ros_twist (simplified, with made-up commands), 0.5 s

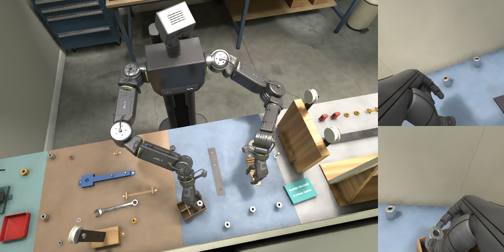R 676 -3 95, 24 40 -88, 89 -45 3, 11, tips 13 22 104, 13 54 106, 5 37 54, -9 36 48, -18 35 44. L 609 247 102, 7 -37 -93, -98 -18 0, 21, tips 12 -16 105, 13 -63 105, 5 -37 62, -8 -34 55, -18 -33 50. Base. Camera 828 -27 1098, -48 4 -88, 17 98 -5

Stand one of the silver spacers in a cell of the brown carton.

right_twist: {linear: {x: 0.000, y: 0.000, z: 0.000}, angular: {x: 0.00, y: 0.00, z: 0.00}}
right_gripper: {position: 0.000}
right_thumb: {thumb_x: 0.000, thumb_y: 0.000, thumb_z: 0.000}
right_index: {index_x: 0.000, index_y: 0.000, index_z: 0.000}
right_middle: {middle_x: 0.000, middle_y: 0.000, middle_z: 0.000}
right_ring: {ring_x: 0.000, ring_y: 0.000, ring_z: 0.000}
right_little: {little_x: 0.000, little_y: 0.000, little_z: 0.000}
left_twist: {linear: {x: 0.180, y: 0.003, z: -0.043}, angular: {x: 0.00, y: 0.00, z: 0.00}}
left_gripper: {position: 0.021}
left_thumb: {thumb_x: 0.000, thumb_y: 0.000, thumb_z: 0.000}
left_index: {index_x: 0.000, index_y: 0.000, index_z: 0.000}
left_middle: {middle_x: 0.000, middle_y: 0.000, middle_z: 0.000}
left_ring: {ring_x: 0.000, ring_y: 0.000, ring_z: 0.000}
left_little: {little_x: 0.000, little_y: 0.000, little_z: 0.000}
cmd_vel: {linear: {x: 0.000, y: 0.000}, angular: {z: 0.000}}
